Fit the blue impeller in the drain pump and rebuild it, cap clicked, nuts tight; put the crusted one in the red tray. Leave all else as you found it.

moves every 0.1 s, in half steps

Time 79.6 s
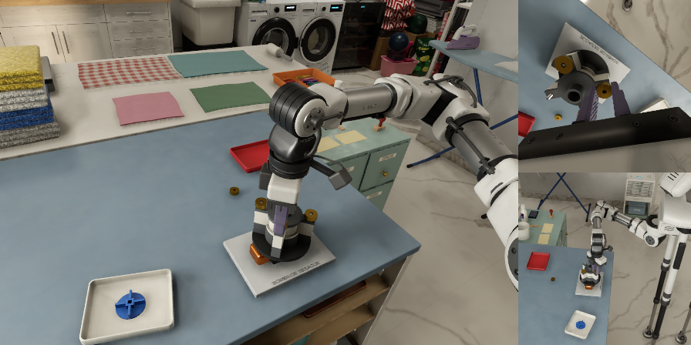C536 R516611361500600500478500403023e594565406

R496472501500506500500
R469464509500538500500
R437470520500574500500
R411484529499594498500
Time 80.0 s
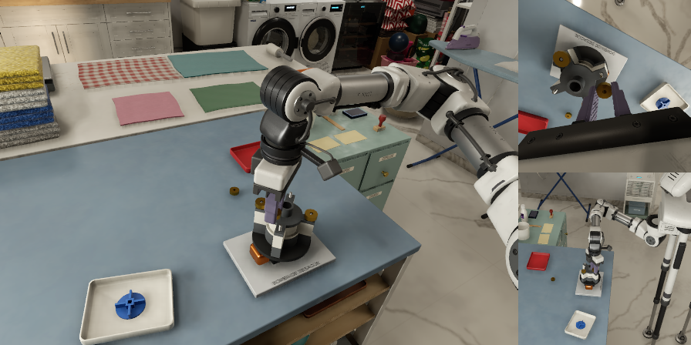C536 R510605362500600500454500411023e590559404

R398494535502598499500
R394502536502598499500
R394508536502598501500
R396518535502598501500
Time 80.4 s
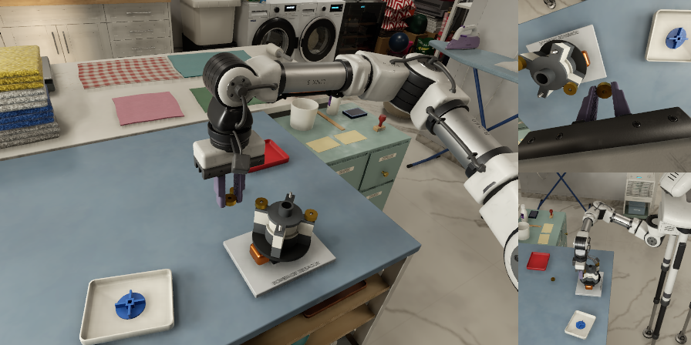C536 R492604368501600499412501453023e573554400

R395528533502598501500
R401542532502598501500
R407556530502598501500
R420572526502598501500
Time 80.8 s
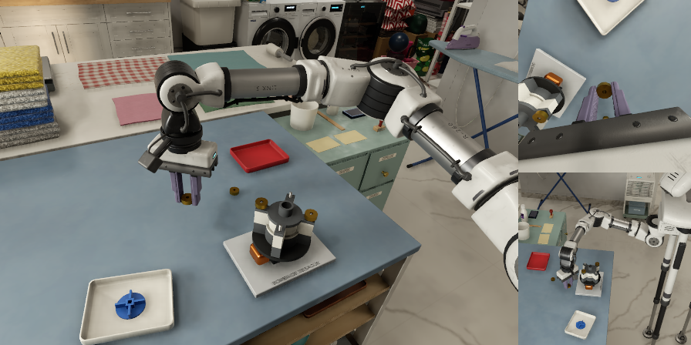C536 R469612375501600499404501528023e557556394

R434586523502598501500
R453600517502598501500
R466604512502598501500
R481596505502592501500
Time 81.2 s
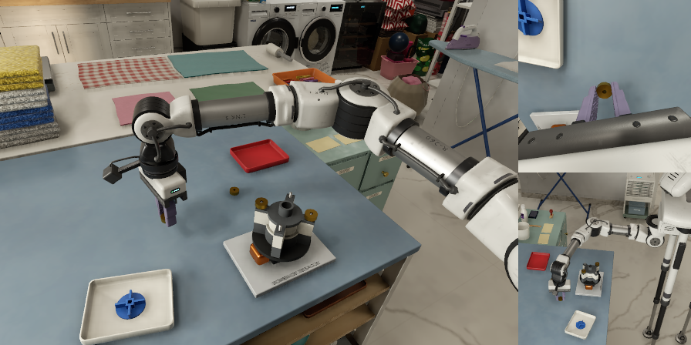C536 R458630379501600499444501583023e547565390

R492580502502580501500
R498556501502550501500
R500536500501520502513
R500518500500504500500
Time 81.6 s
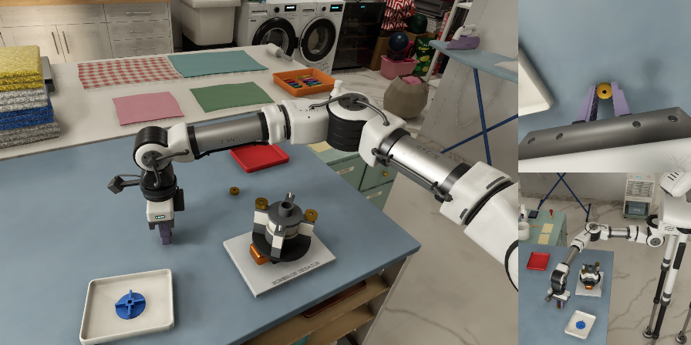C536 R456643379500600500480500598023e545570389

hold
hold
hold
hold
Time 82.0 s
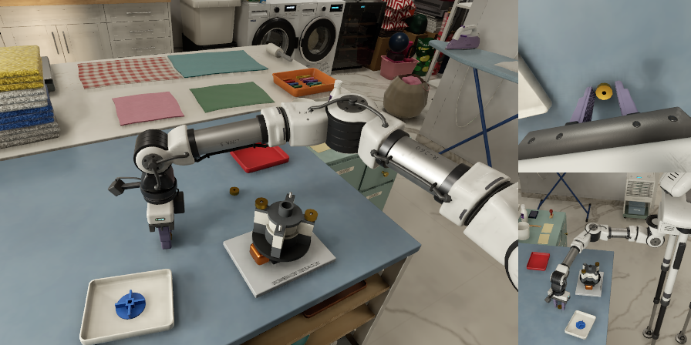C536 R456644379500600500480500598036e545571389

hold
hold
hold
R500480500
R502456499500506500504
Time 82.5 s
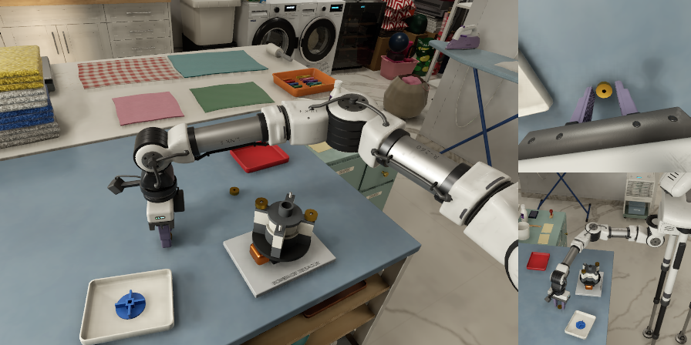C536 R456643379500600500480500598036e545570389

R506426500500538500500
R512410499500572500500
R525400499500594500500
R539402498500598500500
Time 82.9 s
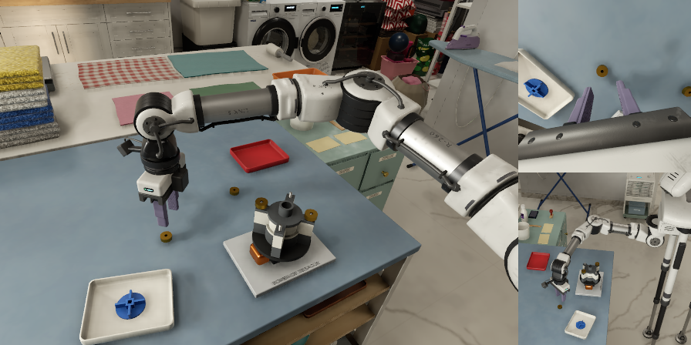C536 R460623379500600500530500595040e549560390

R555408497500600500500
R571420495500600500500
R586438495500600500500e581448523
R596452494499598498500e588478532
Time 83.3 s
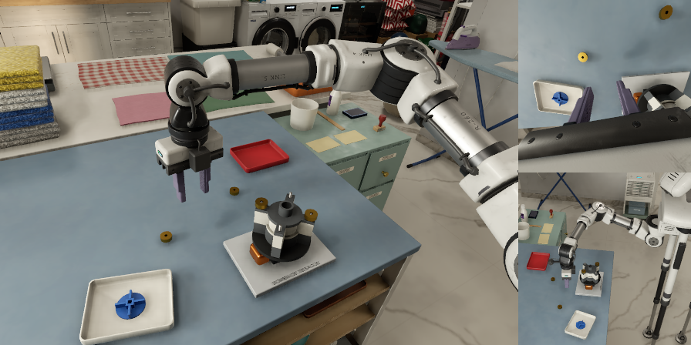C536 R475608378499600501585500553040e563547394

R602466492499598498500e592494533
R606478493499598498500e595500530
R606488493500600500500e598498523
R602494492498600501500e595506519
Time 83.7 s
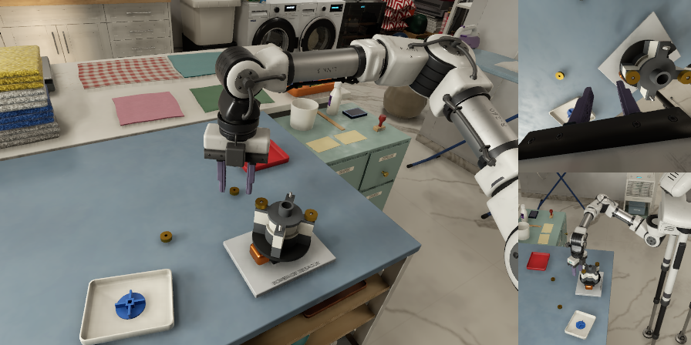C536 R497604377499600501599501487040e582546400

R583500493498600499500e577510514
R561502495498592499500e557500505
R533502499499560498500
hold
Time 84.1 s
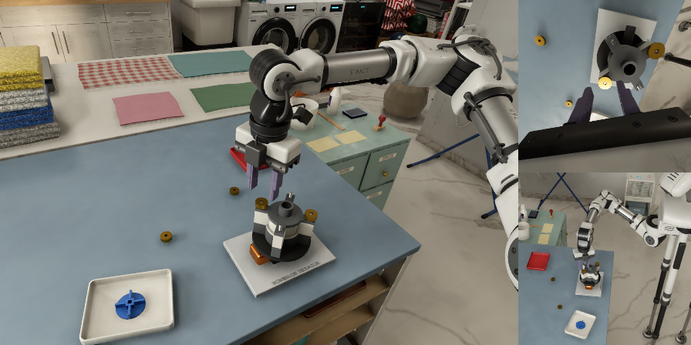C536 R507604376500600500579500439040e595545401

hold
hold
R500500500500500500500
R500502500
R500518500
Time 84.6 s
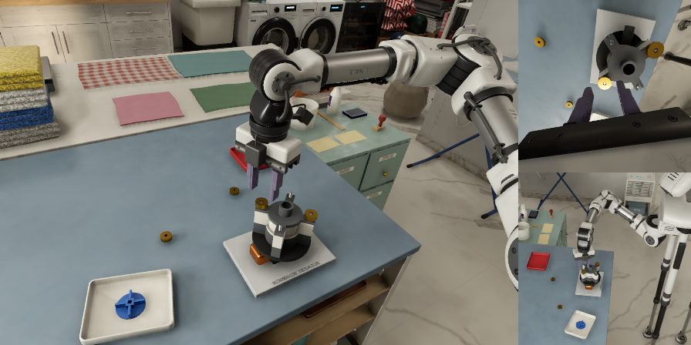C536 R507604376500600500579500439040e595545401

R499536498
R499542498
R498536501
R500522500
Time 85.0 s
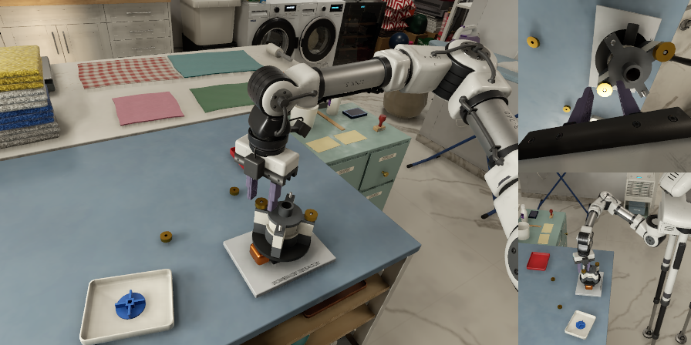C536 R507611376500600500579500439040e594548402

hold
R500500500
R500498500500498500460
hold
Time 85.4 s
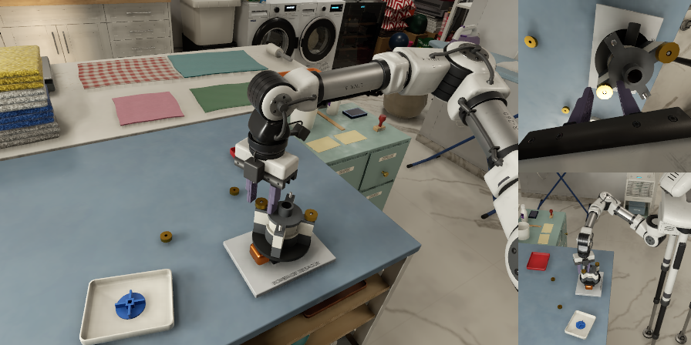C536 R507612376500600500579500439039e594549402

R500500500
hold
hold
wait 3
R500500500500454500500
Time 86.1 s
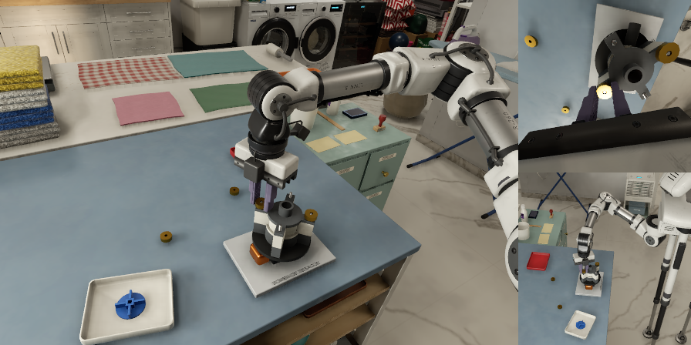C536 R507612376500600500579500439023e594549402

R500500500500408500500
R500500500498384501500e499538511
R500500500498382501500
R500500500498382501500
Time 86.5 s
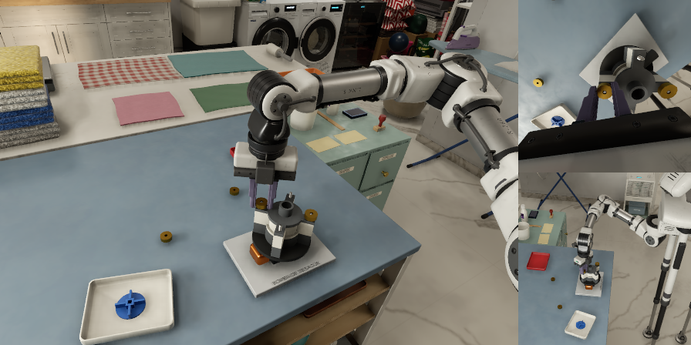C536 R507612376500600500600500506023e594555404

R500500500500382500500
R500500500500382500500
R500500500498382501500e495532505
R500502500498382501500
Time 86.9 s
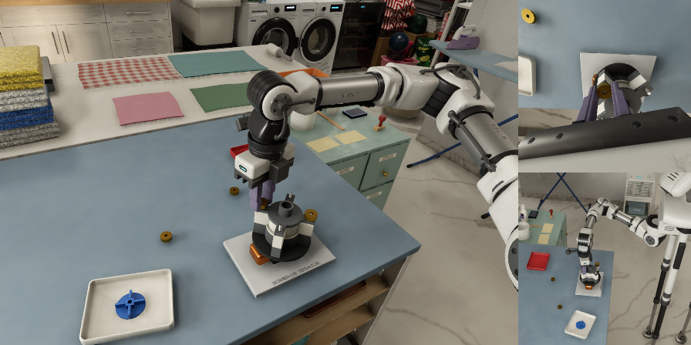C536 R507612376500600500563500578023e593560405

R500502500498382501500
R500502500498382501500
R500502500498382501500
R500502500498382501500
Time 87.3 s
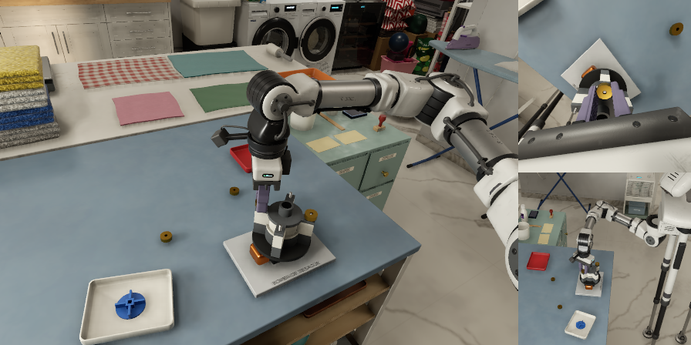C536 R507612376500600501485499599023e592564405

R500502500498382501500e497528503
R500502500498382501500
R500502500498382501500
R500502500498382499500e504484499
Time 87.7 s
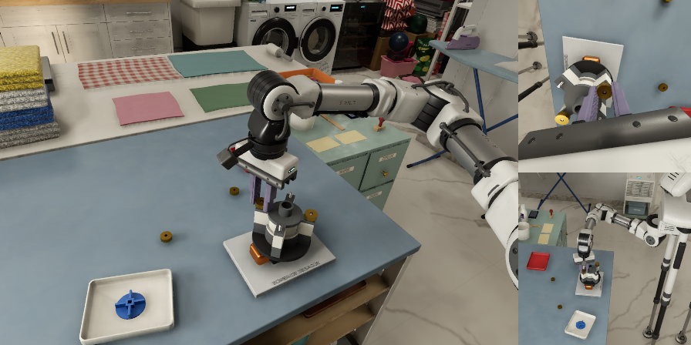C536 R507612376500600501423499564023e592569406

R500502500498382499500
R500502500500382500500
R500502500500382500500
R500502500500382500500
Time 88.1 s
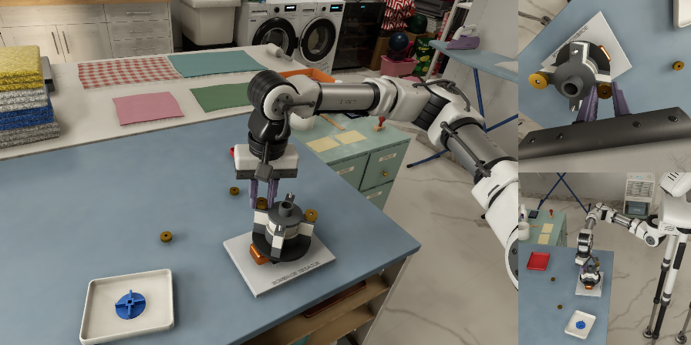C536 R507612376500600500403500476023e592568406

R500502500500382500500e499486498
R500502500500382500500
R500502500498382501500
R500502500498382499500
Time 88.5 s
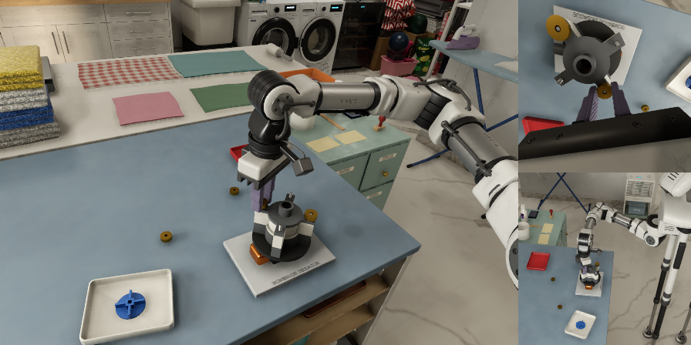C536 R507612376500600500443500418023e592568406

R500502500500388500510
R500502500500426500500
hold
hold
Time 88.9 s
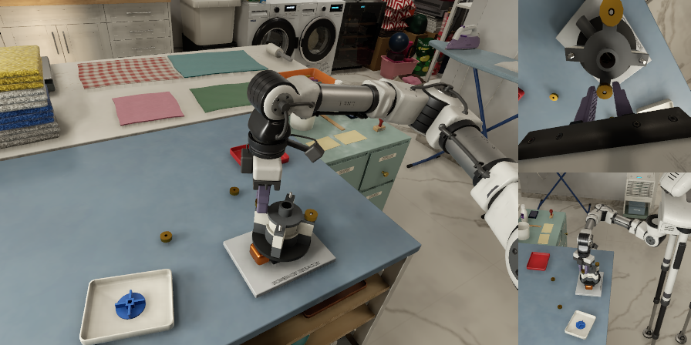C536 R507612376500600500503500400033e592570406

hold
hold
R500498500500508500500
R498498501500546500500
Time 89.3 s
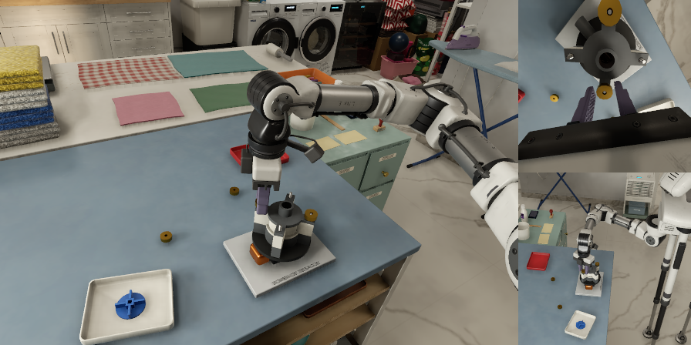C536 R507612376500600500499500400033e592570406

R498500501500590500500
R500500500500614500500
R500500500500620500500
R500500500500620500500
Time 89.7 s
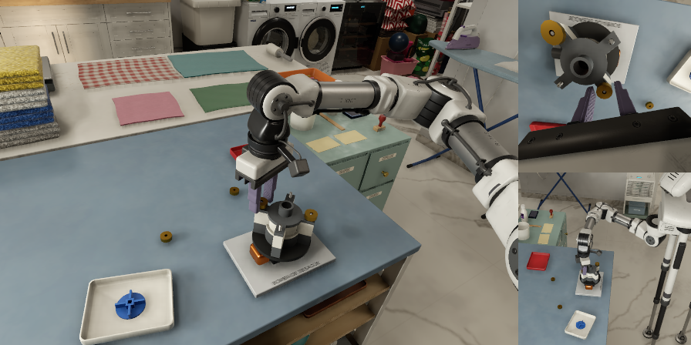C536 R507612376500600500428500430033e592566406

R500500500500620500500
R500500500500620500500
R502500499500622500500
R500500500500620500500
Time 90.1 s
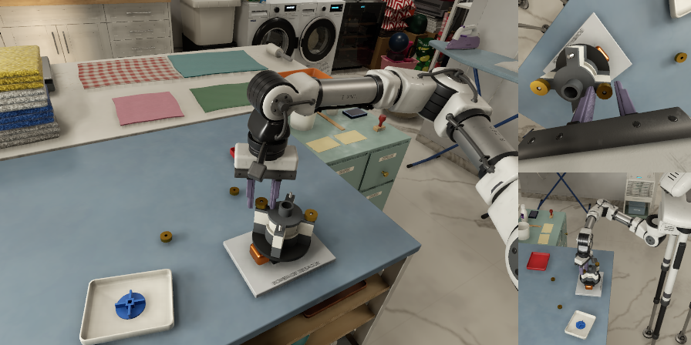C536 R507612376500600500400500508033e593561405

R501500502500620500500
R500500500500620500500
R500500500500620500500
R500498500500620500500
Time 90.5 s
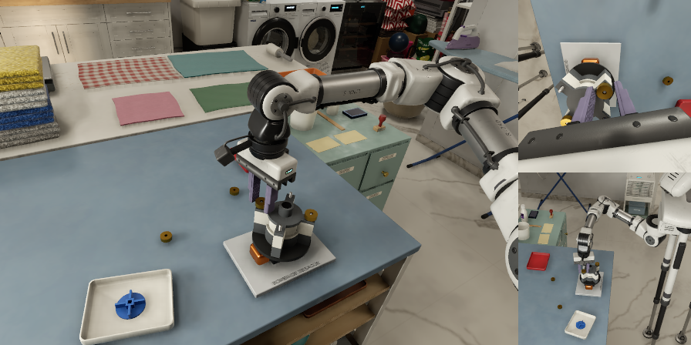C536 R507612376500600500440500580033e594556404

R501500502500620500500
R500500500500620500500
R500500500500620500500
R500498500501620498500
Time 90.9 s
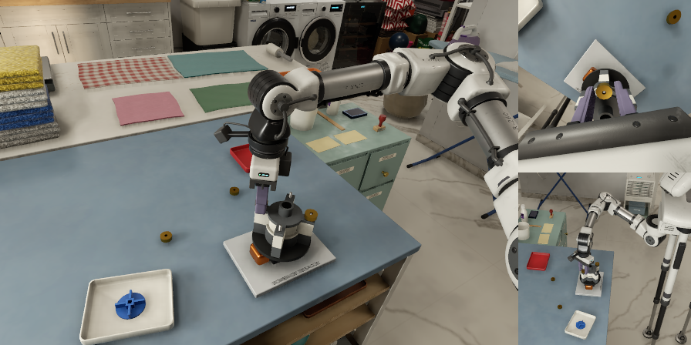C536 R507612376500600500509500600033e594549402

R500498500499620498500e499490496
R500500500500620500500e501506502
R500502500500620500500
R500500500502620499500e496504501
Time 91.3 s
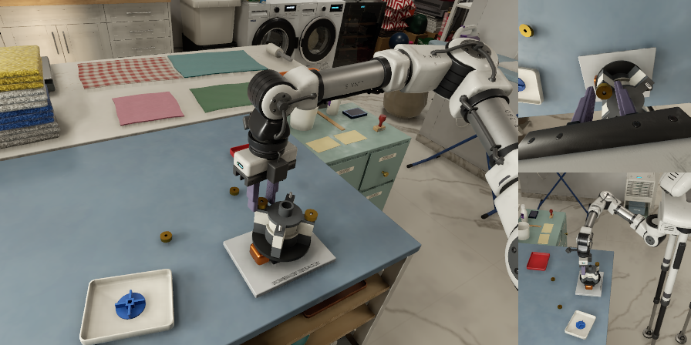C536 R507612376500600500586500550033e594547402

R499500498502620499500
R500500500500620500500e502504501
R501500502500620500500e501506502
R500500500500620500500
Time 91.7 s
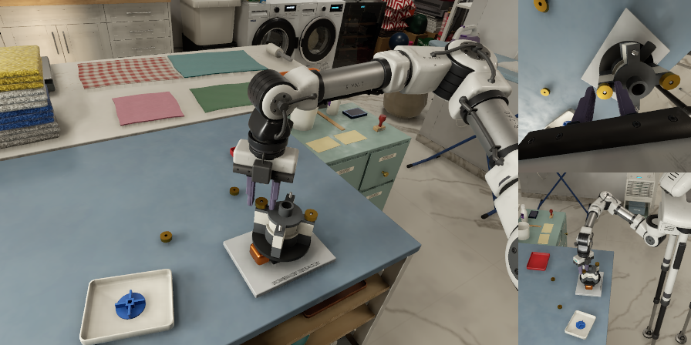C536 R507612376500600500595500469033e594548402

R500500500500612500467
R500500500500574500500
hold
R500500500500506500500
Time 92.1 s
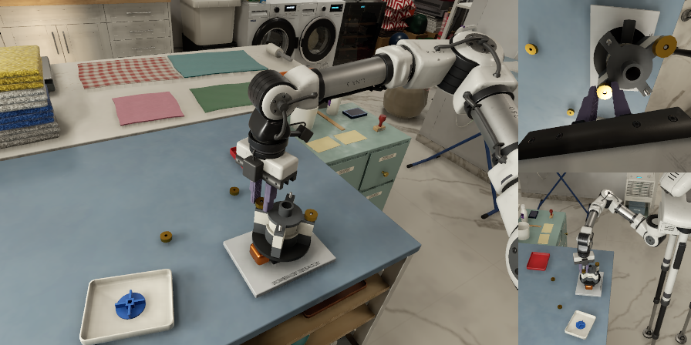C536 R507612376500600500573500432023e594544400

hold
hold
R500500500500452500500e498522507
R500500500500406500500
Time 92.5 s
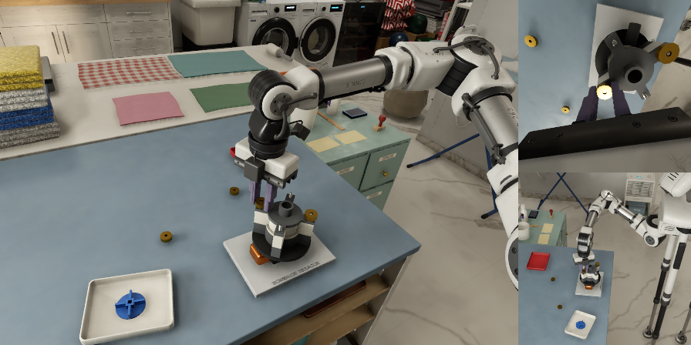C536 R507612376500600500580500439023e594545401

R500500500500382500500
R500500500500380500500
R500500500500378500500
R500500500500380500500
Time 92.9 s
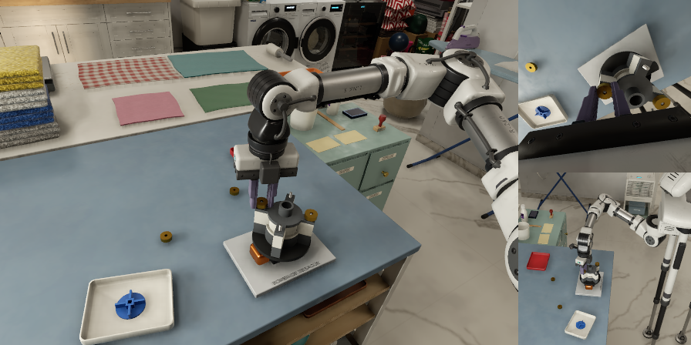C536 R507612376500600500596500529023e594552403

R500500500500380500500e496536509
R500500500500380500500
R500500500498380501500
R500500500498380501500
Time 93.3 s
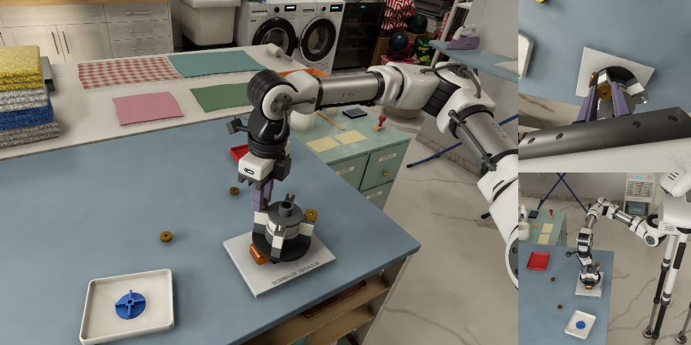C536 R507612376500600500542500591023e593559405

R502500499500380500500
R502500499498380501500
R502500499498380501500e495532504
R500500500498380501500
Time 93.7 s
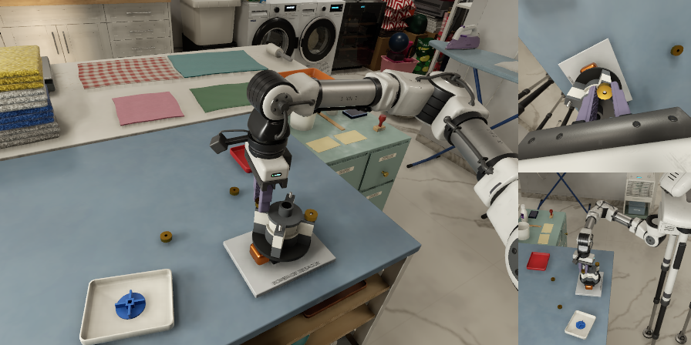C536 R507612376500600500460500592023e593563405

R500500500498380501500
R500500500498380501500
R500500500500378500500
R500500500500378500500e500500500
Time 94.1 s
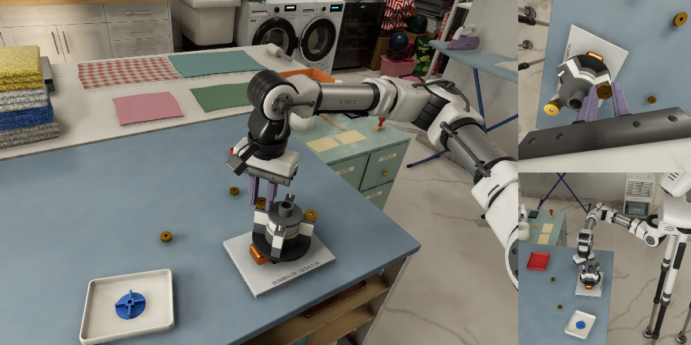C536 R507612376500600500405500530023e592568406

R501500502500380500500e504486499
R501500502500380500500
R501500502500380500500
R500500500500380500500
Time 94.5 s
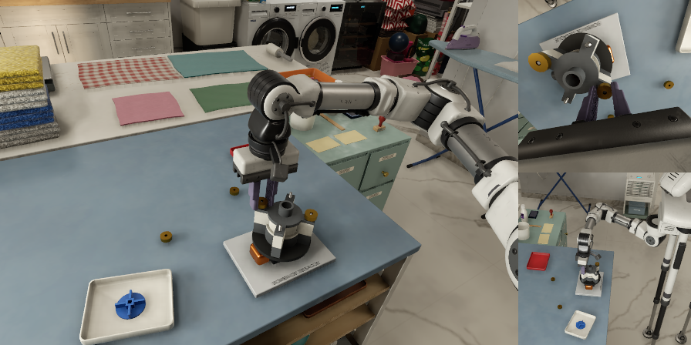C536 R507612376500600500414500449023e592567406

R500500500500380500500e498494499
R498500501498380499500e502486499
R498500501498380499500
R498500501500388500510
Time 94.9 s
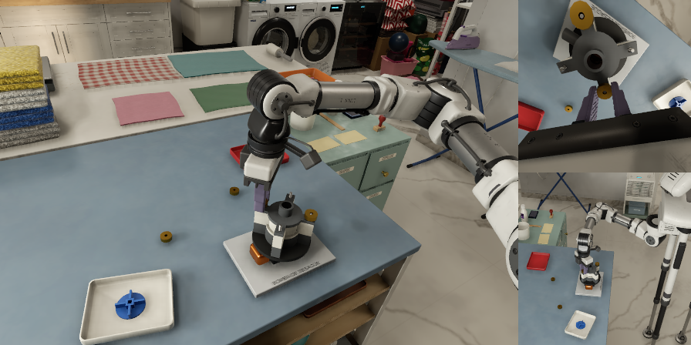C536 R507612376500600500481500402023e592567406

R498500501500426500500
hold
R500500500500494500500
R500500500500508500500
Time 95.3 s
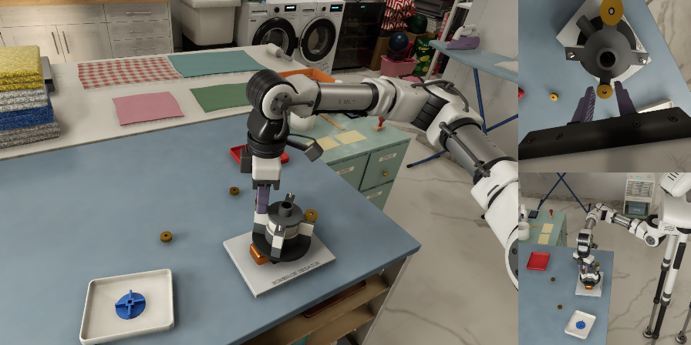C536 R507612376500600500503500400033e592568406

R500500500500548500500
R500500500500590500500
R500500500500614500500
R502500499500620500500
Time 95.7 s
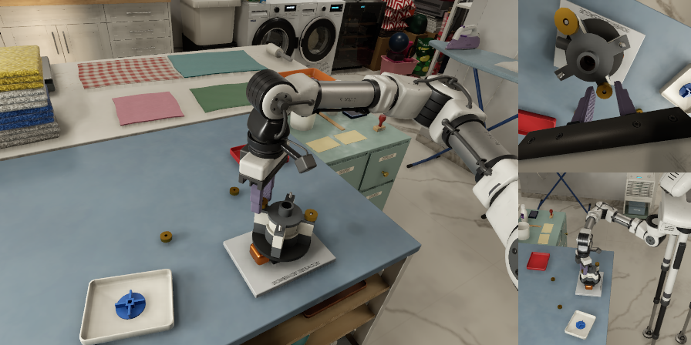C536 R507612376500600500444500417033e592565406

R500500500500620500500
R500500500502620499500
R500500500500620500500
R500500500500620500500
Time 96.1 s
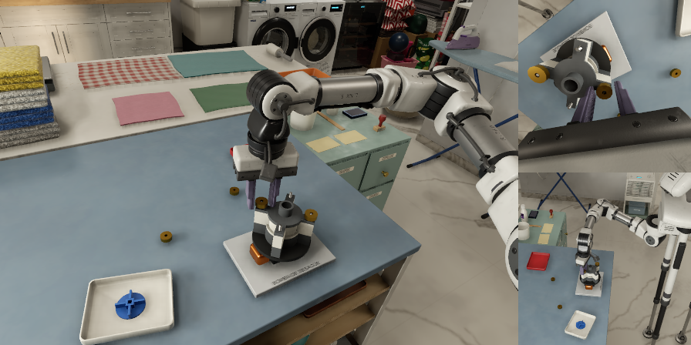C536 R507612376500600500401500487033e593561405

R501500502500620500500
R500500500502620499500
R500500500500620500500
R500498500500620500500
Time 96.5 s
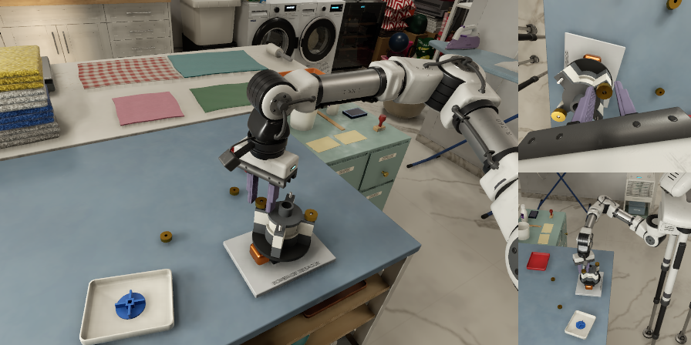C536 R507612376500600500424500565033e594555404

R501500502500620500500
R500498500502620499500
R500500500502620499500
R500500500500620500500e500476492
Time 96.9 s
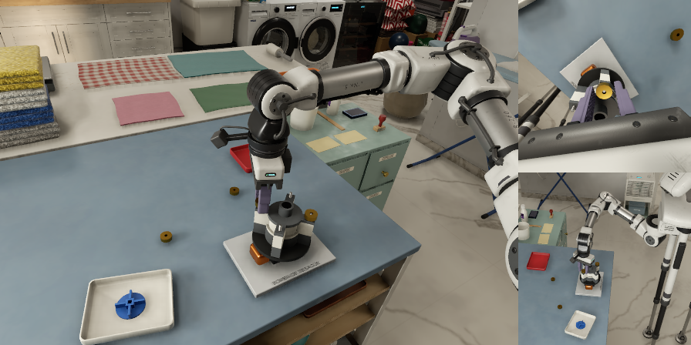C536 R507612376500600500498500600033e594548402

R500500500500620500500e502500499
R500500500500620500500
R500500500500620500500e501506502
R500498500502620499500e501504502
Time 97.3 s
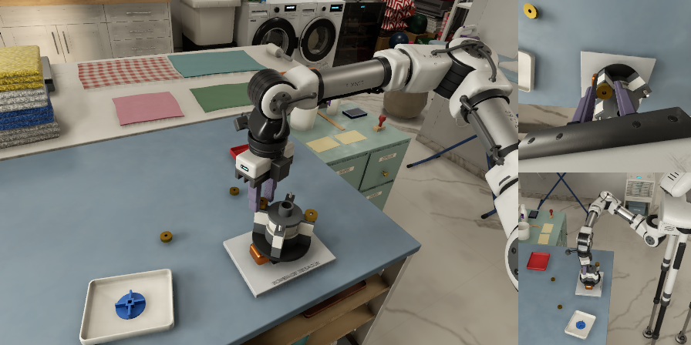C536 R507612376500600500574500567033e594547401

R500500500500620500500
R500500500500620500500e498502501
R500500500500622500500e498502501
R499502498500620500500e499508502
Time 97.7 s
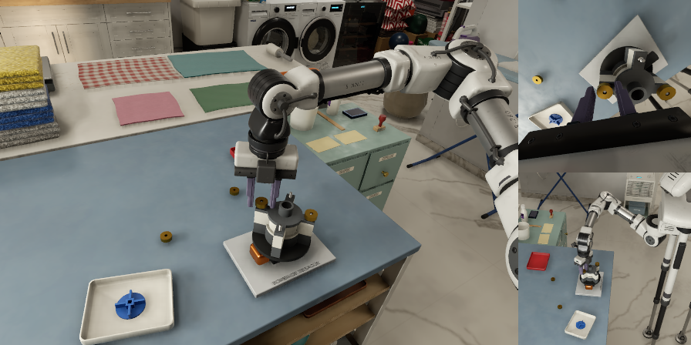C536 R507612376500600500599500489033e594548402

R500500500501620498500e498502501
R500500500499612498467
R500500500500574500500
hold
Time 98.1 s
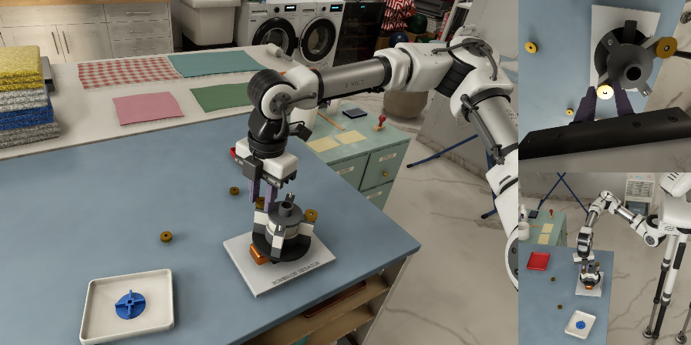C536 R507612376500600500573500432024e594546401

R500500500500506500500
hold
hold
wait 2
R500500500500452500500
